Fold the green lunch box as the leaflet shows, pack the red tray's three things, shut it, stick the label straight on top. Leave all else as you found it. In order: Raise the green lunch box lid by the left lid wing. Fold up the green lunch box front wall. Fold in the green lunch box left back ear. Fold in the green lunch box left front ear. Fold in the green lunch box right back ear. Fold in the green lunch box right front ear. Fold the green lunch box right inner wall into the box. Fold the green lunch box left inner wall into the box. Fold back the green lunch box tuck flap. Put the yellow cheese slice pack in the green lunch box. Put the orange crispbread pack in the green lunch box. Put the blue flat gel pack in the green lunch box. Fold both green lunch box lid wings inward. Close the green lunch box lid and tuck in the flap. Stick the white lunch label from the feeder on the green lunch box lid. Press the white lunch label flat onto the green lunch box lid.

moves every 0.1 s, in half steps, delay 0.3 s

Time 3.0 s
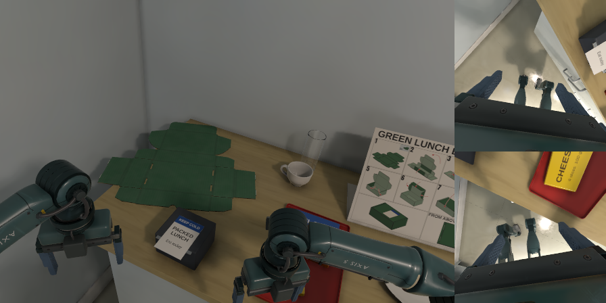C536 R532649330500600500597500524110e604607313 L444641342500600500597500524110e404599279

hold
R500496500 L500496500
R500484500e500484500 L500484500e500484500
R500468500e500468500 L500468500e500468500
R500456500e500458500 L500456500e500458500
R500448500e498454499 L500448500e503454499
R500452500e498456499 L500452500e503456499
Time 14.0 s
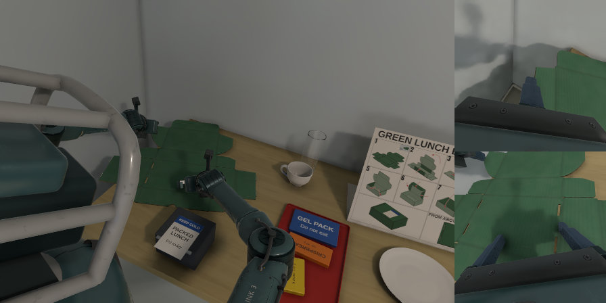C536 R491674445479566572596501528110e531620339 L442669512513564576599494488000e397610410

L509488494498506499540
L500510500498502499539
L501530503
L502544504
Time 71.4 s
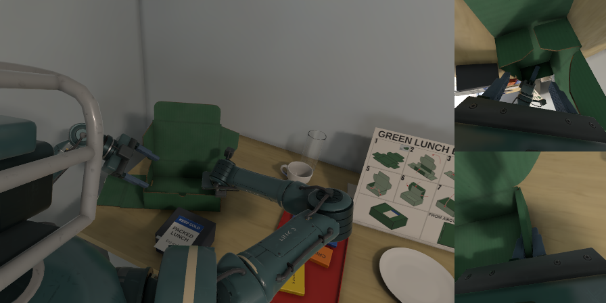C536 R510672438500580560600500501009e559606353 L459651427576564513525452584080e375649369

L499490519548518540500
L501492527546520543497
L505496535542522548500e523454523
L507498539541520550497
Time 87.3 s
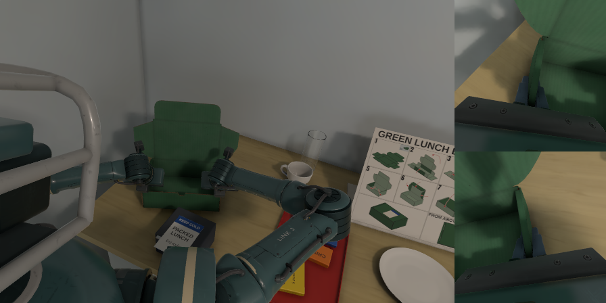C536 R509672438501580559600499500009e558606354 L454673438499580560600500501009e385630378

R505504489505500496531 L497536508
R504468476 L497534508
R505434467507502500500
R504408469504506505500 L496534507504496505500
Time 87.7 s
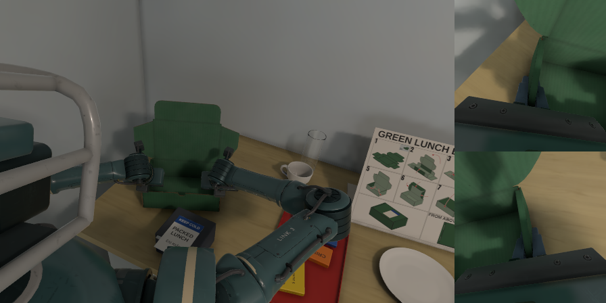C536 R509672437501581559600499500010e558606354 L454673438500580560600500501009e384630378

R500404471498512511500
R495412487493524522500e508464484
R492424504488536535500
R489430517485542543500
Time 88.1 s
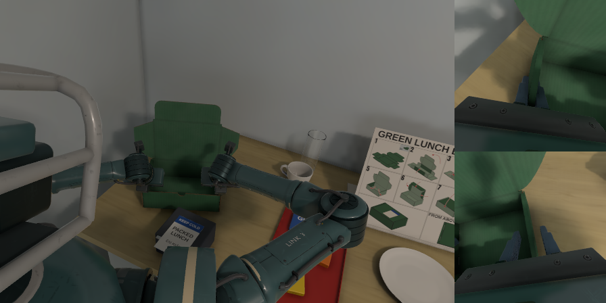C536 R509659430501579561600500498040e563602347 L454673438500580560600500500009e384630378

R488434518483544546500
R485436519483546546500
R485436519483546546500
R485434522483546546500
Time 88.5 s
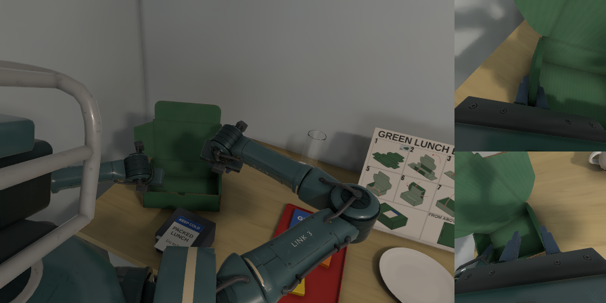C536 R507639429495584554592525470040e563595347 L454673438500580560600500500009e384630378

R483434525483544546500
R475438536480542547500e473476525
R467440552479540549500
R457444570476536549500
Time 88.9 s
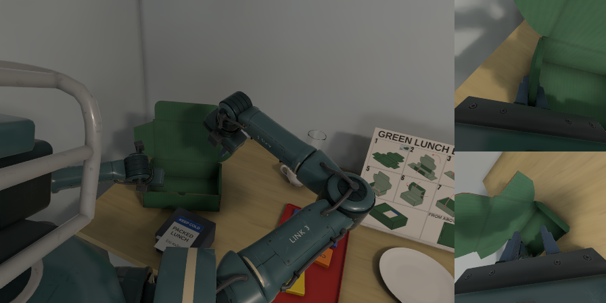C536 R503624432482587547563546438040e559592351 L454673438500580560600500500009e384630378

R452448578476532549500
R454456575477530545500
R465470563481524535500
R481512545490514522500
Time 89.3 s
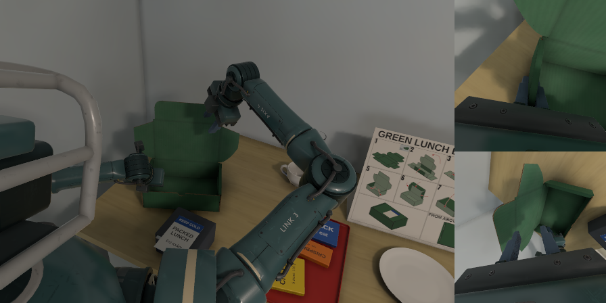C536 R495610443463584539523549416040e547587362 L454673438500580560600500500009e384630378

R497556529497506508484
R505578521
R504574519503500499478
R503552521514498500500
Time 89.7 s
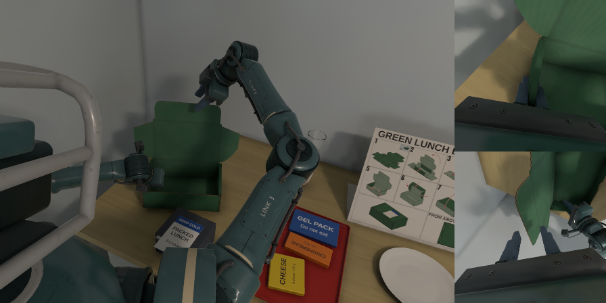C536 R487607454450579536500541409040e539589368 L454673438500580560600500500009e384630378

R504538527530500499500
R504536537544500499500
R505534542556500499500
R505534547566500499497e541542472
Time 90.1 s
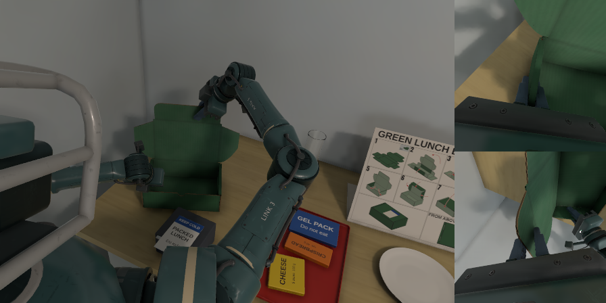C536 R488617457449577540500546411016e541594368 L454673438500580560600500500009e384630378

R503536546569500498500e531542475
R503538546569500498500
R501542544570498499500
R499542538569496498500
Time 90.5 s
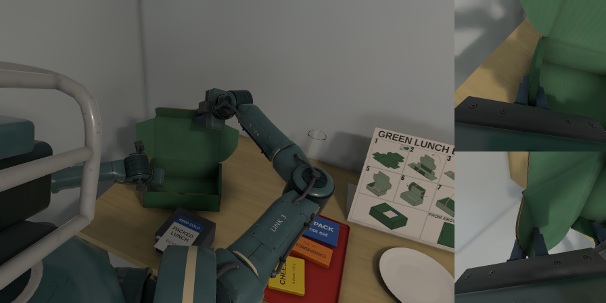C536 R488621464450555567500577436014e550602362 L454673438500580560600500500009e384630378

R499544530562498498500
R499542526554500498500
R499540519547500498500e463574501
R499530509527498499500
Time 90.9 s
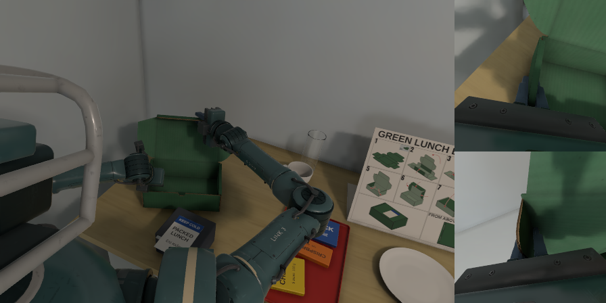C536 R488628473450510586500599489013e550624360 L454673438500580560600500501009e384630378

hold
hold
hold
R501506506500500500500 L501504506500500500500
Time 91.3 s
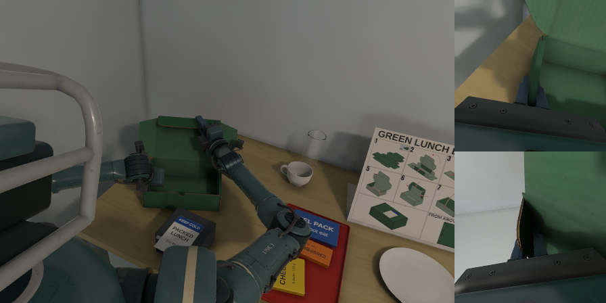C536 R488631476450485585499599517013e545632361 L454673438500580560600500501009e384630378

hold
L501504506502500501500
hold
hold
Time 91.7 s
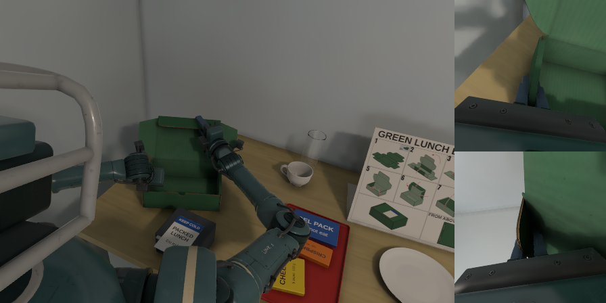C536 R488632476450485585499599517013e545633361 L455673438500581559600500501009e384630378

hold
R497516501 L496520502507498504500
R496524499499498497500 L492534504508496506500
R496526499 L492536504510496507500
hold
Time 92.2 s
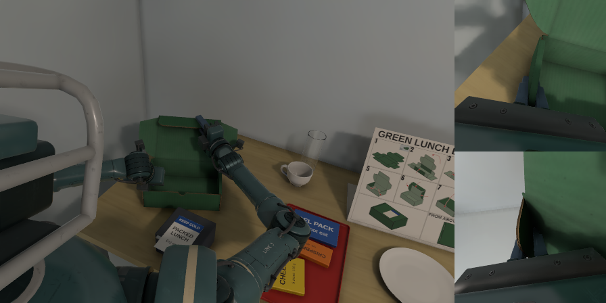C536 R488631477450485585499599517013e545633361 L455673439500581559600500500009e385629378

hold
hold
hold
R495516497478500500513
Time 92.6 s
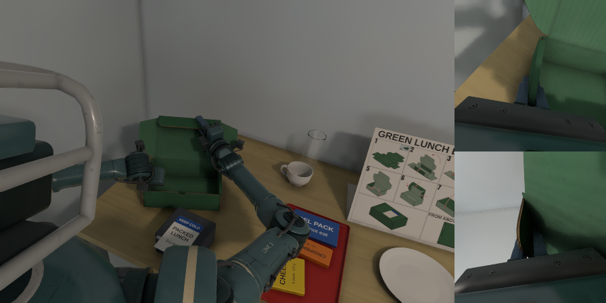C536 R488632476450484585500598518013e545632361 L455673439500581559600500500009e385629378

R496508492460500499500
R495504487451498498500
R498492489450498500515
R502480482451500501500e523370501
R508474474452502499500e517396492 Le503514495
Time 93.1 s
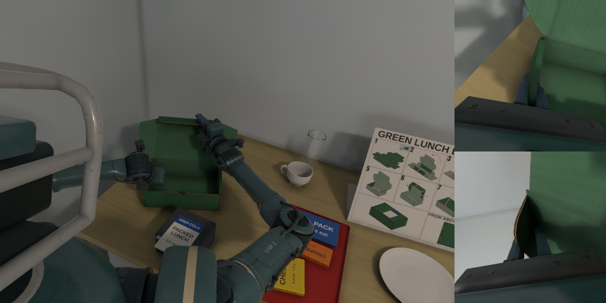C536 R488631475450496586500600505025e547629360 L455673439500581559600500500009e385629378

R505470460452500499509e516426484 L492534504508496506521
R499458444457500500500 L492530504
R498448431464500500500 L492520504
R499442427473500501500 L492508504509496504500
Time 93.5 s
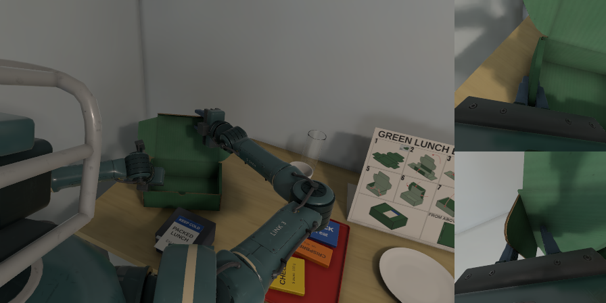C536 R488626469450531581500594465044e553602359 L455673439500581559600500500009e385629378

R513446431481500499510 L494490501508496503512
R545468448491498499500 L496466495
R571494452496494495540 L495436487506498502521
R581522437493486486540 L485412480504500501500e478468507
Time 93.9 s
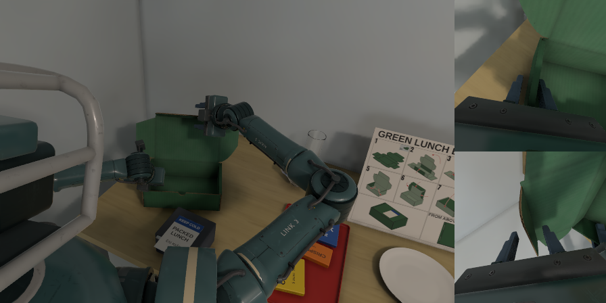C536 R488616455450548572500583444049e557595354 L454673439498580560600502502030e385629379

R575540418490476476538 L472408477499498497500
R568556406487468469500 L462420481494492491500
R566566400485464465500 L462436489491484482500
R565568397484462463500 L468452498483474472500
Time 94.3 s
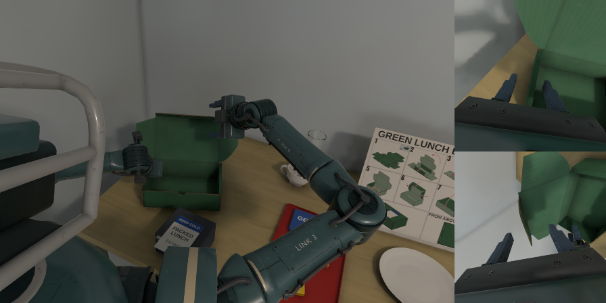C536 R503615440449558564511578439082e568597338 L452658436497578562600502503060e380622380

R563566396484464463500 L476468503477466463500
R566568395483464462500 L481474507475464459500
R568566396483464462500 L483474508475464459500
R570562397483462462500 L484474509475462459500e491512496
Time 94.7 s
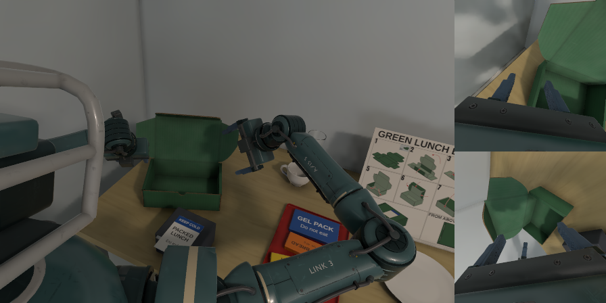C536 R516627421451574546542567438106e573601328 L445645433501583556598489514060e375619380

R572562394483462462500 L484472509475462459500e493516496
R573558392483462462500 L484472509475464459500
R575554393483462462500 L486472510478466461500
R574558398483464462500e498520436 L490480508483474472500
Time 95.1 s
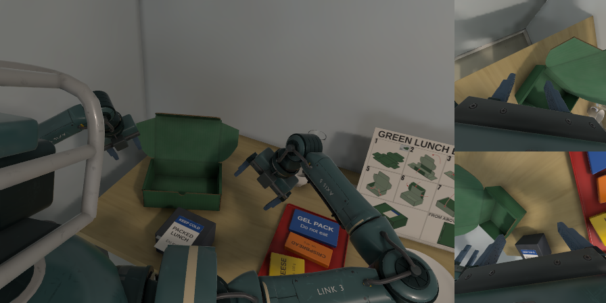C536 R533642395467592522577540450106e576605312 L440639435517590539579464549060e372621379

R567558408485468465500e493522439 L492488504488484482500
R552552431489474473500 L496494502494492491500
R532538456492482483500
R515522478
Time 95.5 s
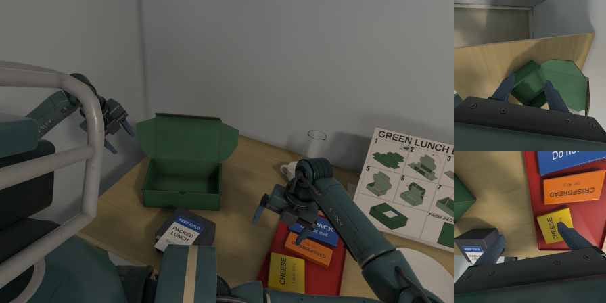C536 R548655372489599505595511470106e576609297 L437634437532590530556456570060e370623379

hold
R502500501
hold
hold
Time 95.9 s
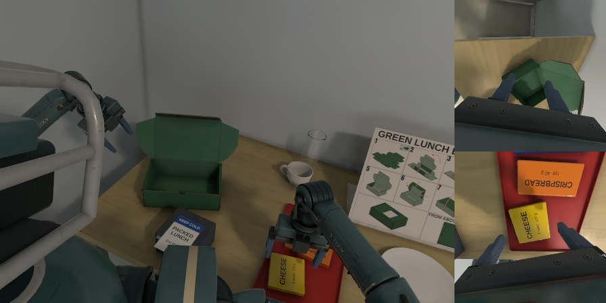C536 R554661365499600500598501481106e576610293 L437633437534589530553456572060e370623379

hold
L499498497
hold
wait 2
R501526498501500498496
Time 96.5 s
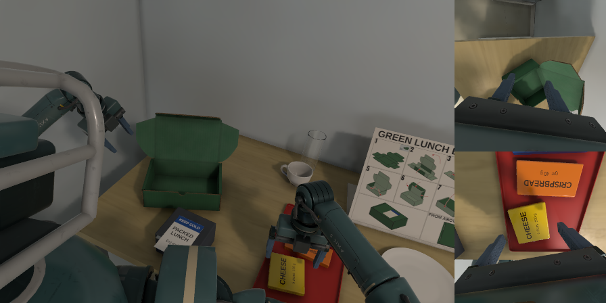C536 R554661365499600500598501480106e576610293 L437633437534589530553456572060e370623379

R503550495
R503556495
R502550497
R506530499
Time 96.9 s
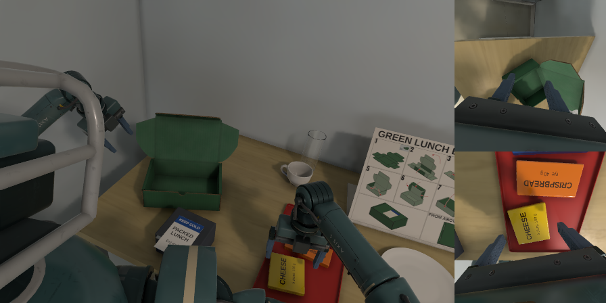C536 R554663365500600500598500480104e576610293 L437633437534589530553456572060e370623379

R509512497
R508508498
R503512499498500499496
R500510500
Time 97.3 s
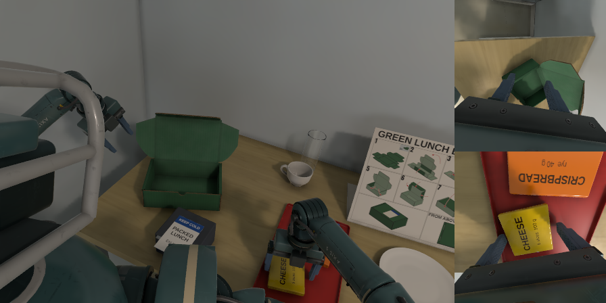C536 R555673364500600500598500480102e576610292 L437633437534589530553456572060e370623379

R500504500500500500496
hold
R500500500500500500496
hold
